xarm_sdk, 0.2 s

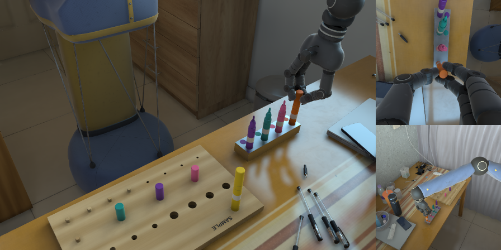R 868 225 132, -10 -12 -99, -99 -3 10, 0, tips 0 -9 173, 15 18 178, -15 3 173. Base. Camera 1369 -461 686, -65 42 -64, 54 84 0
arm.set_servo_cartesian([868.0, 225.4, 131.6, 174.2, -6.9, -87.5])
arm.set_gripper_position(0)
arm.move_thumb(0.0, -9.2, 173.2)
arm.move_index(15.2, 18.4, 178.5)
arm.move_middle(-15.2, 2.6, 173.1)
base.move(0.0, 0.0, 0.0)

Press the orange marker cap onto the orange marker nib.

arm.set_servo_cartesian([866.9, 225.1, 130.9, 174.2, -6.8, -87.5])
arm.move_thumb(0.0, -10.7, 173.3)
arm.move_index(15.2, 20.0, 178.5)
arm.move_middle(-15.2, 4.1, 173.1)
